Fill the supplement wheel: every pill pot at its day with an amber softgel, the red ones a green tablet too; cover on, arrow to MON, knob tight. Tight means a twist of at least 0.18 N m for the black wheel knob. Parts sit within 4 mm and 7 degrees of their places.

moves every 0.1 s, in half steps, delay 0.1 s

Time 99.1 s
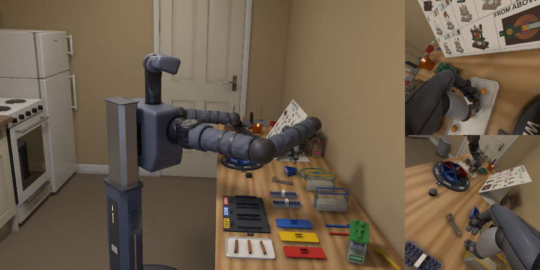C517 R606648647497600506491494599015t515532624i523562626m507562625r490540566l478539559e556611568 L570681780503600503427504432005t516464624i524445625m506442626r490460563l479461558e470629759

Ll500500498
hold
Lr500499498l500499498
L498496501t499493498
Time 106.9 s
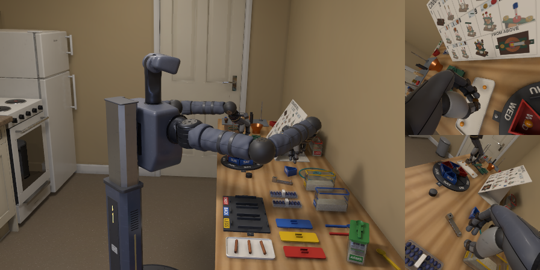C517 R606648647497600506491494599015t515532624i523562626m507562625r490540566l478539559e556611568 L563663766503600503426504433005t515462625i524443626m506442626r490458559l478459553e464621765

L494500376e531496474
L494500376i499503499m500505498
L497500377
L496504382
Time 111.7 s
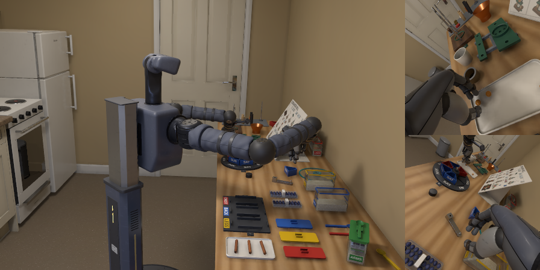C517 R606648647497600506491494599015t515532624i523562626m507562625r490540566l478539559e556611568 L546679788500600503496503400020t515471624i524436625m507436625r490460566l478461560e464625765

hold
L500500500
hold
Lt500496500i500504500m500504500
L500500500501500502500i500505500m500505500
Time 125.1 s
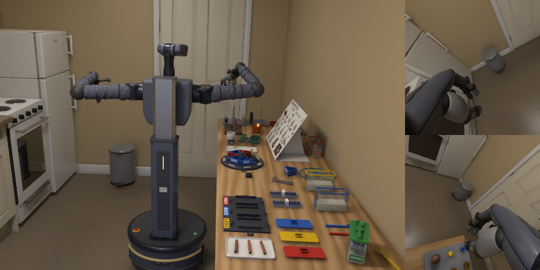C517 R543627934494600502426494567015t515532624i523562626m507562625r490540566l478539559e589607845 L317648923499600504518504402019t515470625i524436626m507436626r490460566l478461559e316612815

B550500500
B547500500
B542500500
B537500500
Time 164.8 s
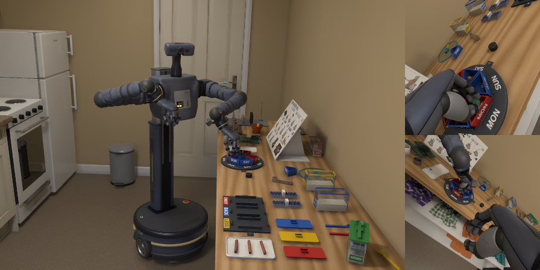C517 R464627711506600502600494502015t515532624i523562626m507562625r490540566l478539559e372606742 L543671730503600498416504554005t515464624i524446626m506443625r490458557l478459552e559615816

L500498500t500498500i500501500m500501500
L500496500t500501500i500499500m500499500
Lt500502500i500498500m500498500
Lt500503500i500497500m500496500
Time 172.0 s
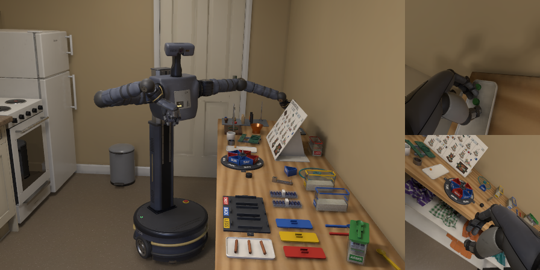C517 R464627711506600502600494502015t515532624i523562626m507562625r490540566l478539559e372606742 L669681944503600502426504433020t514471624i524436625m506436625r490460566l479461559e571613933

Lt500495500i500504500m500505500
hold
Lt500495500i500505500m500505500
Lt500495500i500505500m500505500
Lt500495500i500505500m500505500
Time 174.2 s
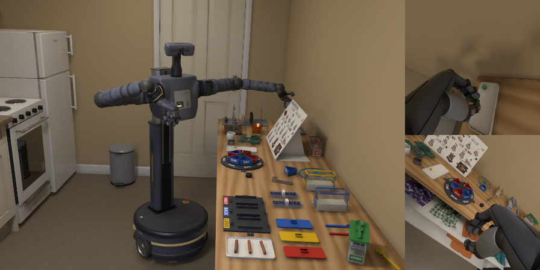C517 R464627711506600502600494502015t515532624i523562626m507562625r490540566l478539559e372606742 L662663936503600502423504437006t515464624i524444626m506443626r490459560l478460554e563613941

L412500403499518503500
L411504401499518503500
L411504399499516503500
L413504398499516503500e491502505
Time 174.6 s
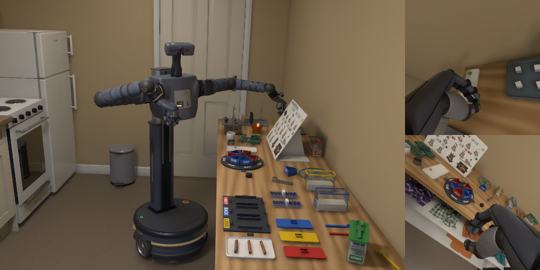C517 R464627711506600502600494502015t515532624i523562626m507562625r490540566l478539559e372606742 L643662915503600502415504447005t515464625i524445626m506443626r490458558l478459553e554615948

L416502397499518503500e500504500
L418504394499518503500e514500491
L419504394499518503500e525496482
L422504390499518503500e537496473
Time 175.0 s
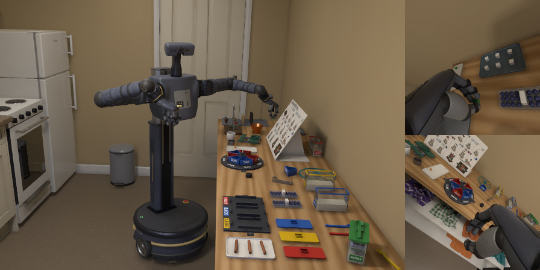C517 R464627711506600502600494502015t515532624i523562626m507562625r490540566l478539559e372606742 L625662893504600502409504458005t515464625i524445625m506443626r490458558l478459553e554615948

L424502390499518503500e548494463
L428502388499516503500e561492447
L430502387499516503500
L434502386501518502500
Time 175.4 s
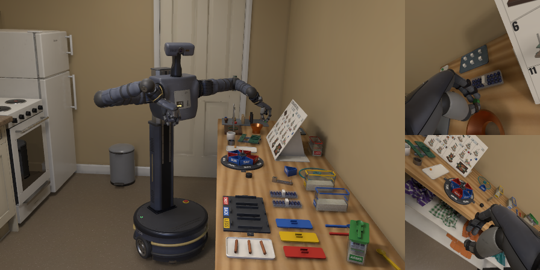C517 R464627711506600502600494502015t515532624i523562626m507562625r490540566l478539559e372606742 L609662870504600501405504470005t515464625i524445625m506443626r490458558l478459553e564613940

L436502385501518502500
L437502385499516503500
L441500383498516501500
L445500382500518500500e553486369
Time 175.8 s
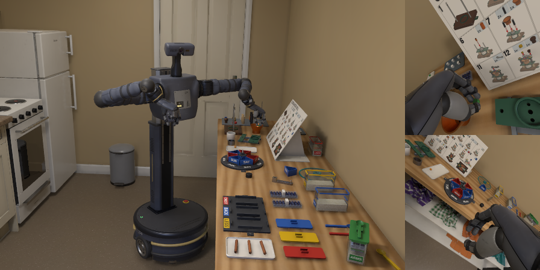C517 R464627711506600502600494502015t515532624i523562626m507562625r490540566l478539559e372606742 L595662845503600501402503482005t515464625i524445625m506443626r490458558l478459553e580611920

L447500381500518500500e542482367
L449500380500518500500
L451500380500518500500
L454498378498516501500
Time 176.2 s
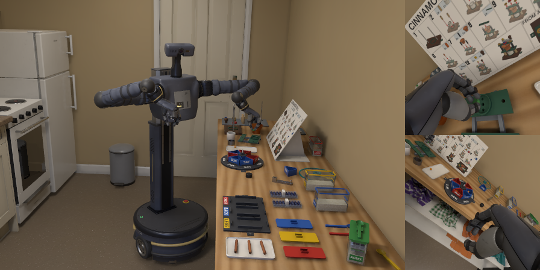C517 R464628711506600502600494502015t515532624i523562626m507562625r490540566l478539559e372607742 L583663819504600501400504495005t515464625i524445625m506443626r490458558l478459553e589608890

L456500378498516501500
L460500376498518501500e484492382
L462500375500518500500
L464500375500518500500
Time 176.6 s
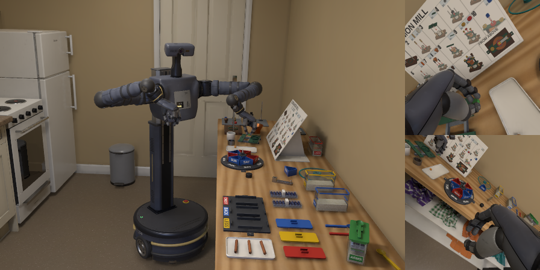C517 R464627711506600502600494502015t515532624i523562626m507562625r490540566l478539559e372606742 L573662792503600500400503508005t515464625i524445625m506443626r490458558l478459553e588608863

L464502375498518501500
L466498374498516501500e453498404
L468502380498516501500e450500412
L474512397497516499500e454508430
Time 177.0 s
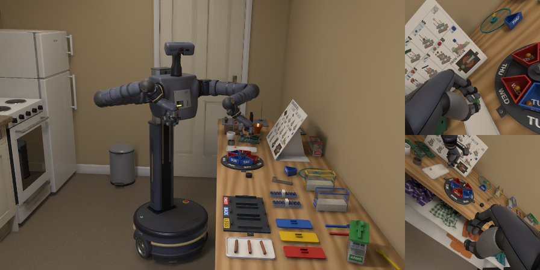C517 R464628711506600502600494502015t515532624i523562626m507562625r490540566l478539559e372606742 L565663765503600501402503520005t515464625i524445625m506443626r490458558l478459553e579608839

L481526422497514499500e463516448
Re500504500 L491538459497510499500t499493498r500500499e479520472
L500540487
L504526500
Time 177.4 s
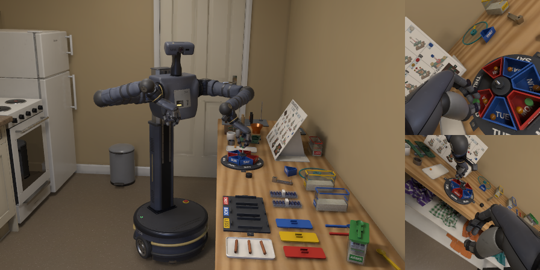C517 R464628711506600502600494502015t515532624i523562626m507562625r490540566l478539559e372605742 L560668747503600500405503530005t515464625i524445625m506443626r490458558l478459553e571610827

L503508503
hold
hold
hold
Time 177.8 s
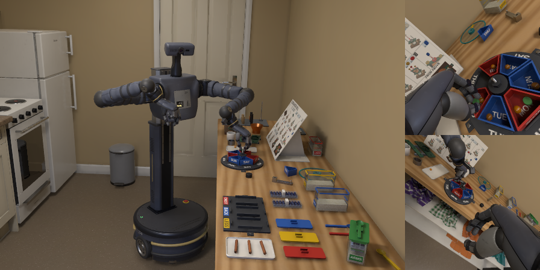C517 R464627711506600502600494502015t515532624i523562626m507562625r490540566l478539559e372606742 L560671747503600499405503530005t515464625i524445625m506443626r490458557l478459552e571612827

Li499503499m500506497
Lt500496499i499501499m500503498
L502500499t500499500i501500500m500500501
L502498499t500502500i500498500m500498500
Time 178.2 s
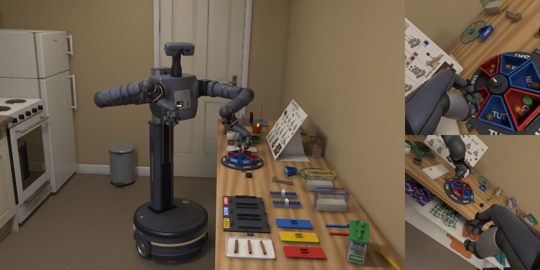C517 R464627711506600502600494502015t515532624i523562626m507562625r490540566l478539559e372606742 L561671747503600499405503530006t515464625i524445625m506443626r490458557l478459552e571612827

L500498500t500503500i500497500m500497500
Lt500504500i500496500m500496499
L500498500t500506500i500493500m500494500r500500502l500500502
Lt500504500m500496500l500500503
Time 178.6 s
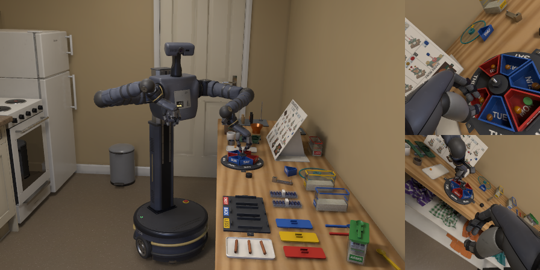C517 R464627711506600502600494502015t515532624i523562626m507562625r490540566l478539559e372606742 L561671747503600499405503530013t515468625i524441625m506439626r490458557l478459552e571612827

Lr500502506l501502505
Lm500500499r500501505
Lr500499503l501501503
L501498502r500500502
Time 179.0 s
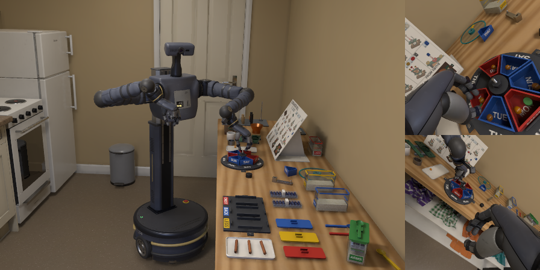C517 R464627711506600502600494502015t515532624i523562626m507562625r490540566l478539559e372606742 L561670747503600499405503530020t515471625i524436625m506436626r490459563l479461558e571612827

L499498503i499500500r500500502l500500502
Lr500501502
L499500503
hold
hold
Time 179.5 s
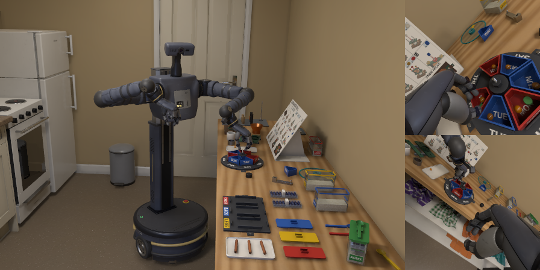C517 R464627711506600502600494502015t515532624i523562626m507562625r490540566l478539559e372606742 L560670748503600499405504530020t515471625i523436625m506436625r490460566l478461560e571612827

L503478507
L507458523500496500500
L519458561500492500500
L530474598500490500500e549482573
L539488620501490502500e555484595
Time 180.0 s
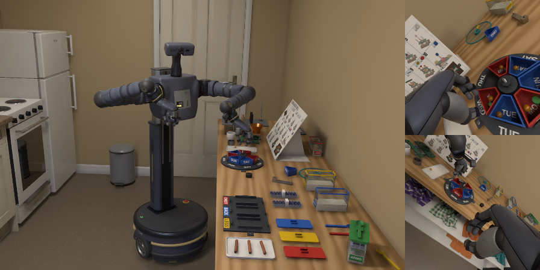C517 R464628711506600502600494502015t515532624i523562626m507562625r490540566l478539559e372606742 L562664754504600499404504527020t515471625i523436625m506436625r490460566l478461560e575609832

L541496628503488501500e553494606
L542498629502488499500e543500608
L541500628502488499500e534498613
Re500500500 L541502628501486502500e527500622
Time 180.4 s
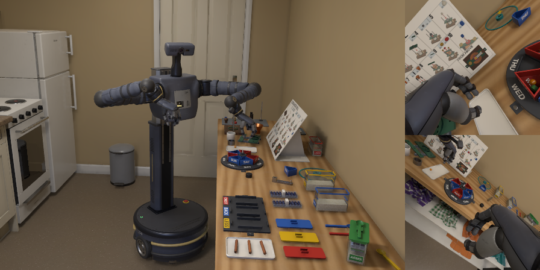C517 R464627711506600502600494502015t515532624i523562626m507562625r490540566l478539559e372606742 L571662780504600499402504519020t515471625i523436625m506436625r490460566l478461560e586607855

L544502629501486502500e519504630
Re498498501 L548500627502488499500e508502634
L550502627502488499500e493506635
L550502622503488501500e481506642
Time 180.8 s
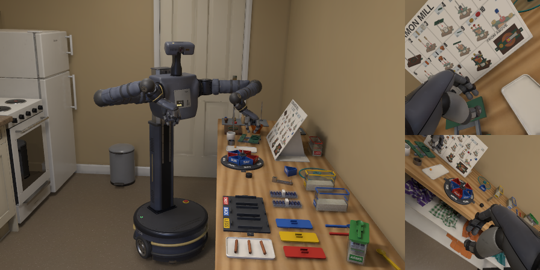C517 R464627711506600502600494502015t515532624i523562626m507562625r490540566l478539559e372605742 L581662808504600499401504510020t515471625i523436625m506436625r490460566l478461560e590607882

L555498618500486500500
L556500620500486500500
L560498621502488499500
L562500620502488499500
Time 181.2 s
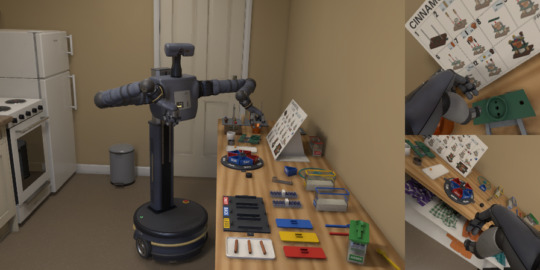C517 R464627711506600502600494502015t515532624i523562626m507562625r490540566l478539559e372607742 L592662834503600499400503500020t515471625i523436625m506436625r490460566l478461560e583610914

L565500617500488500500
L566500614500486500500
L570500613502486499500
L572500612502488499500
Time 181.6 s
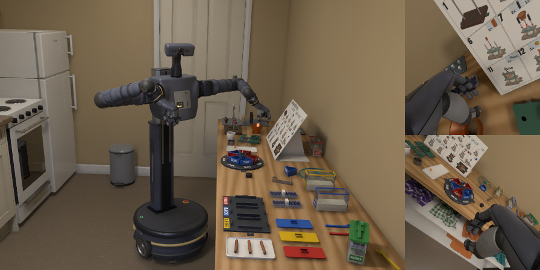C517 R464627711506600502600494502015t515532624i523562626m507562625r490540566l478539559e372607742 L606662860503600500400503491020t515471625i523436625m506436625r490460566l478461560e567614938

L576500610500488500500
L578500610500486500500e451512535
L579500607500486500500
L580500605501488497500
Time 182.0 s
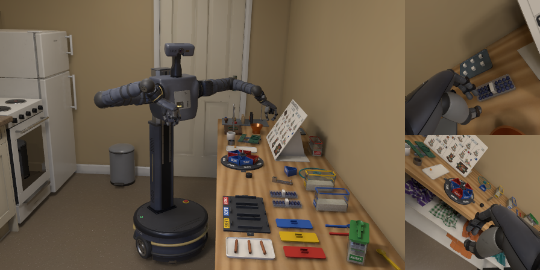C517 R464627711506600502600494502015t515532624i523562626m507562625r490540566l478539559e372606742 L623662884502600501402502481020t515471625i523436625m506436625r490460566l478461560e554615948

L584500603501488497500
L585500601499488498500e505504496
L588500597500488500500e515504490
L590500597502486499500e529498481
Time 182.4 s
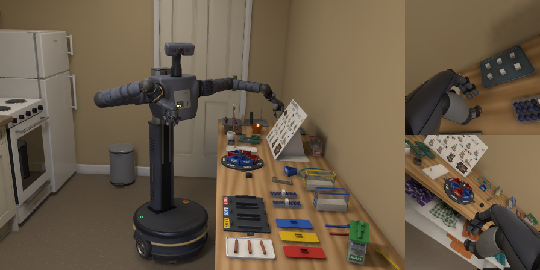C517 R464627711506600502600494502015t515532624i523562626m507562625r490540566l478539559e372606742 L641662907503600501404503472020t515471625i523436625m506436625r490460566l478461560e552616950

L592500596501486497500e539498473
L593498593501488497500
L592500591501488497500
L582510580502488499500
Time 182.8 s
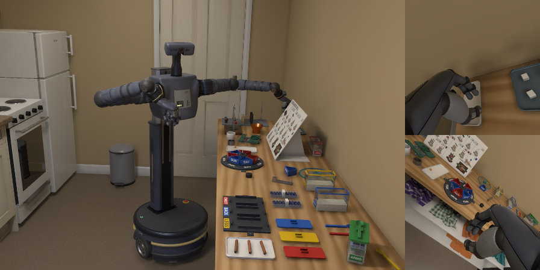C517 R464627711506600502600494502015t515532624i523562626m507562625r490540566l478539559e372605742 L660662928502600501407503463020t515471625i523436625m506436625r490460566l478461560e559615944

L573518569500488500500
L553528551501490497500
L531536527501492497500
L514530508
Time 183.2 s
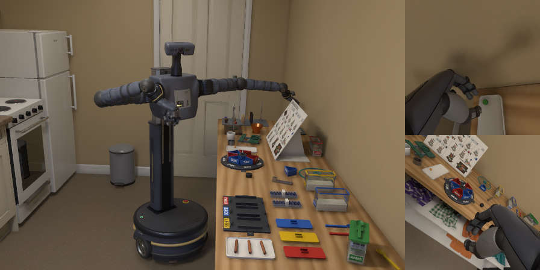C517 R464627711506600502600494502015t515532624i523562626m507562625r490540566l478539559e372606742 L675666944502600501410502456020t515471625i523436625m506436625r490460566l478461560e572612932

L504514500
hold
hold
hold
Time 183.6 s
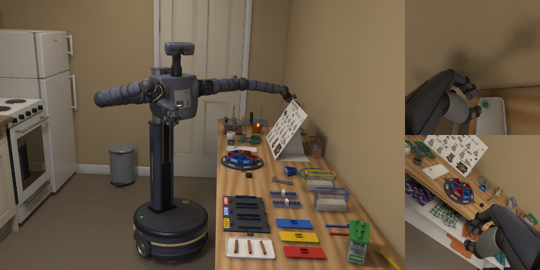C517 R464627711506600502600494502015t515532624i523562626m507562625r490540566l478539559e372606742 L677670946503600501411503454020t515471625i523436625m506436625r490460566l478461560e574612929

hold
L501500497
hold
L501500497
hold
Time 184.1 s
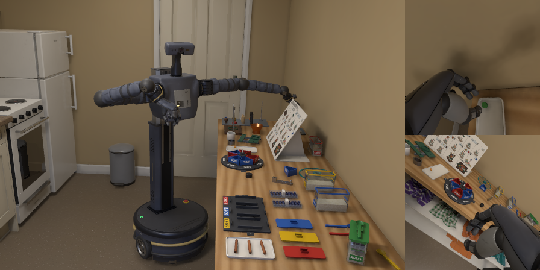C517 R464627711506600502600494502015t515532624i523562626m507562625r490540566l478539559e372606742 L677670945503600501411503454020t515471625i523436625m506436625r490460566l478461560e574612928

hold
Re504512499 L498502501e498514505
L498518501
L498536501502498499500
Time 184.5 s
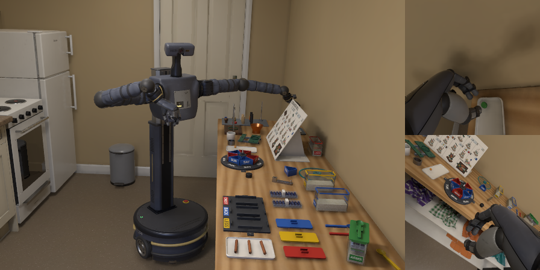C517 R464628711506600502600494502015t515532624i523562626m507562625r490540566l478539559e372606742 L677671945503600501411503454020t515471625i523436625m506436625r490460566l478461560e574613929

L500542500
L498540501
L493524498
L487506494
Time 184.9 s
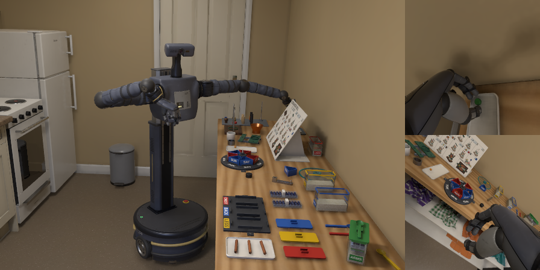C517 R464627711506600502600494502015t515532624i523562626m507562625r490540566l478539559e372607742 L677680945503600502412504453020t515471625i523436625m506436625r490460566l478461560e575615927

L485498495
L489498498
L497500499
L504502500
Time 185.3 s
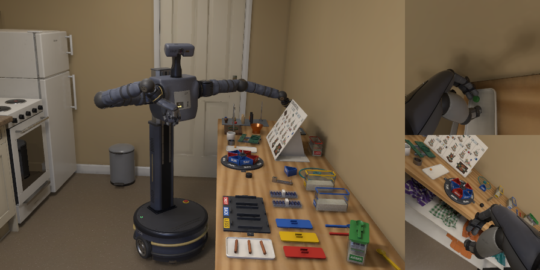C517 R464627711506600502600494502015t515532624i523562626m507562625r490540566l478539559e372607742 L674680944503600502412504453020t515471625i523436625m506436625r490460566l478461560e573614931

L504504500
L503506501
hold
hold
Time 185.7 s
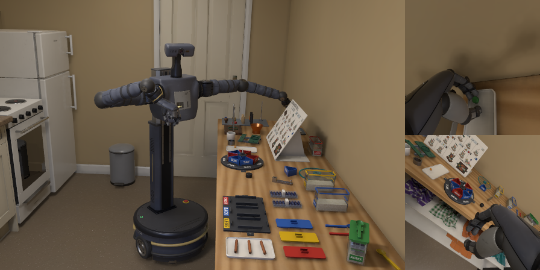C517 R464627711506600502600494502015t515532624i523562626m507562625r490540566l478539559e372607742 L675681945503600502412504453020t515471625i523436625m506436625r490460566l478461560e573614930

hold
Lt500494500i500505500m501505500
hold
Lt500494500i500505500m500505500
Lt500494500i500505500m500505500
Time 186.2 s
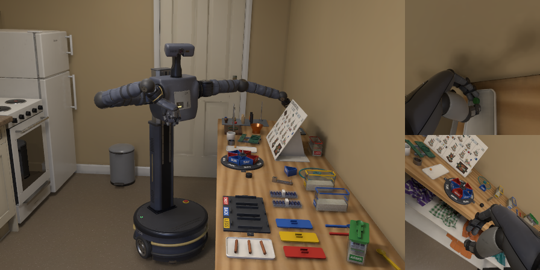C517 R464627711506600502600494502015t515532624i523562626m507562625r490540566l478539559e372607742 L675681945503600502412504453011t515466625i523440625m507440625r490460566l478461560e574615930

Lt500494500i500505500m500505500
Lt500498499i500502500m500501500
Lt501493497i500502498m500502498l501500499
Lt501490496i499503498m499503497r500500497l501500497
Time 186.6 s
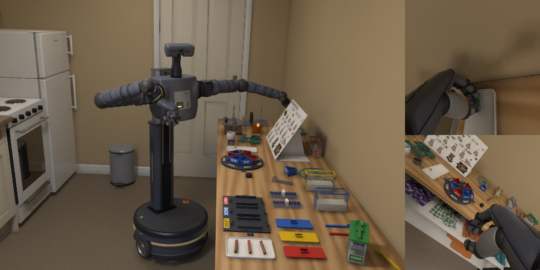C517 R464627711506600502600494502015t515532624i523562626m507562625r490540566l478539559e372607742 L675681945503600502412504453008t514465625i524443626m507442626r490460566l478461560e574614930

Lt501491497
Li499505499m500504499r500500497l501500497
Lr500500497l501500497
hold
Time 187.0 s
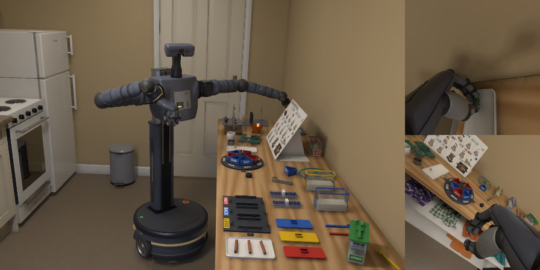C517 R464627711506600502600494502015t515532624i523562626m507562625r490540566l478539559e372607742 L675681945503600502412504453006t515463624i524442626m506442625r490460562l479461556e574615930

Lr500500497l500500498
L499488498
L499466498
L491438493500502500500r500499499l500499499
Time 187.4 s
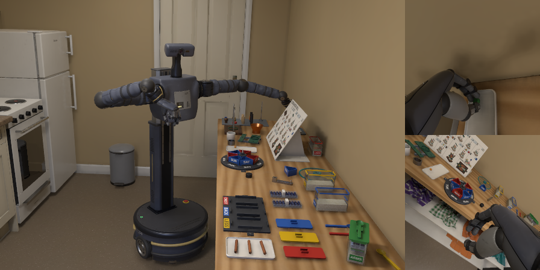C517 R464627711506600502600494502015t515532624i523562626m507562625r490540566l478539559e372607742 L675679944503600502412504453006t515463624i524443626m507443625r490460559l479461554e573614930

L476416481500504500500
L454422462499506498500
L431452441499508498500t502492498r500499499l500499499e439514559
L414482425500510500500e438516556
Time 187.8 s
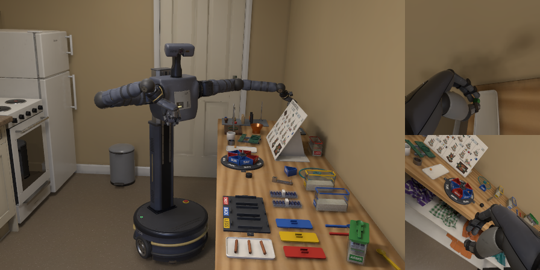C517 R464627711506600502600494502015t515532624i523562626m507562625r490540566l478539559e372607742 L668663938504600502410504456006t515463624i524443626m507443625r490459559l478460553e566614938

L407498417499512503500e442514545
L402502415499512503500
L400502411499512503500
L400504411499512503500
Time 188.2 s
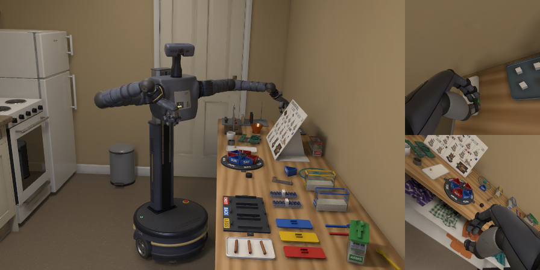C517 R464627711506600502600494502015t515532624i523562626m507562625r490540566l478539559e372607742 L648662921505600502407505464006t515463625i524442626m507443625r490458558l478459552e553617949

L404504408499512503500e470504518
L405504407499512503500e482508509
L408504404499512503500e496502501
L411504401497512503500e512496491
